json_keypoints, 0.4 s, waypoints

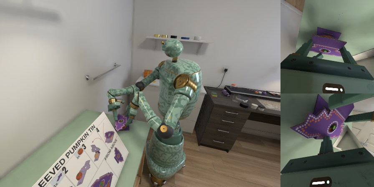R 524 160 61, -19 70 -69, -57 49 66, 0. L 439 175 66, 37 0 -93, -1 100 0, 90. Base. Camera 468 942 657, -13 -89 -43, -99 11 7
{"right": {"points": [547.0, 75.7, 144.0, 529.9, 154.6, 54.6, 518.5, 164.5, 67.8]}, "left": {"points": [393.8, 174.7, 177.3, 438.1, 229.5, 65.7, 439.0, 120.0, 66.1]}, "base": [0.0, 0.0, 0.000]}

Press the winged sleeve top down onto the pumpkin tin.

{"right": {"points": [544.1, 76.6, 132.8, 527.9, 154.8, 42.7, 516.5, 164.9, 55.7]}, "left": {"points": [387.5, 174.4, 162.3, 434.1, 226.8, 52.1, 435.0, 123.5, 51.7]}, "base": [-0.2, 0.1, 0.000]}
